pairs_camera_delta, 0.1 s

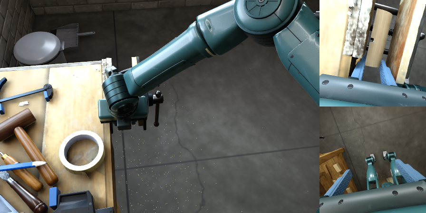R 433 -95 557, -4 55 83, 99 -9 11, 110. L -94 38 750, -8 32 95, 99 -8 11, 34. Camera 1483, 4 -55 -83

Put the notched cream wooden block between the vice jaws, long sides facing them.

R: position x=+0 y=+0 z=+0 | L: position x=-1 y=+1 z=+1 rotation rx=-0.5 ry=+0.1 rz=+0.0 grip=+15
